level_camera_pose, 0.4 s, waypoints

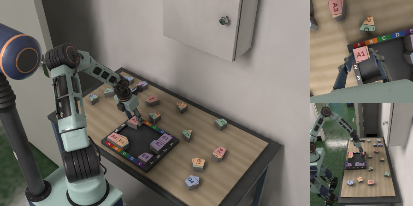R -137 1210 1301, 16 96 21, 77 1 -64, 59. Base. Camera 2094, -2 65 76, 100 3 0
R466803575516596521577501436059 B500500500

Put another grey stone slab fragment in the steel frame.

R472796588518596519568501427073
